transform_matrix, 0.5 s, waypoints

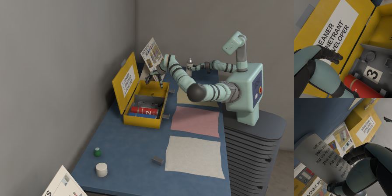R 563 -314 87, 100 -4 -9, 4 100 0, 45, tips 13 12 105, 17 70 105, 3 71 105. L 497 350 212, 0 0 -100, -100 0 0, 81, tips 12 10 103, 17 -89 104, 3 -90 105. Base. Camera -263 1616 946, 47 -73 -49, -84 -55 2
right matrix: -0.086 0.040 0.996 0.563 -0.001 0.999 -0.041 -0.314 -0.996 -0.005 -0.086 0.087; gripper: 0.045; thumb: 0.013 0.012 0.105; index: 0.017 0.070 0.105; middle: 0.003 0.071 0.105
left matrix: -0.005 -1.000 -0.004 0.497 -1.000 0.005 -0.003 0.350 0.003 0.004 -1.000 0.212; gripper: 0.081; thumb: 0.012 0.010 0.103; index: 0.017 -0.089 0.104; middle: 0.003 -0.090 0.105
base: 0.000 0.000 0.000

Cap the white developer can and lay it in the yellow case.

right matrix: -0.085 0.040 0.996 0.563 -0.001 0.999 -0.040 -0.313 -0.996 -0.004 -0.085 0.105; gripper: 0.031; thumb: 0.016 0.045 0.095; index: 0.017 0.047 0.101; middle: 0.003 0.058 0.103
